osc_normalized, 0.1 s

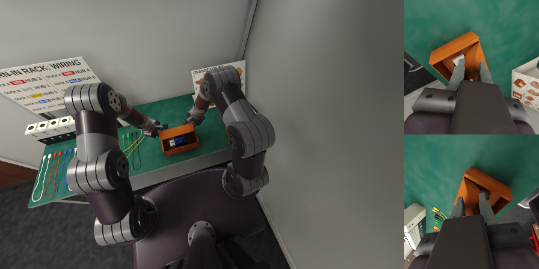R 488 -117 954, 24 19 -95, -78 -54 -31, 32. L 487 91 954, 25 -19 -95, 80 -51 31, 30. Base. Camera 6 -22 1655, 48 -16 -86, -32 -95 0

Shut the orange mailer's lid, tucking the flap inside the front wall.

[-0.036, -0.001, -0.040, -0.002, -0.036, -0.002, 0.35, -0.040, 0.003, -0.039, 0.006, -0.042, 0.004, 0.04, 0.000, 0.000, 0.000]
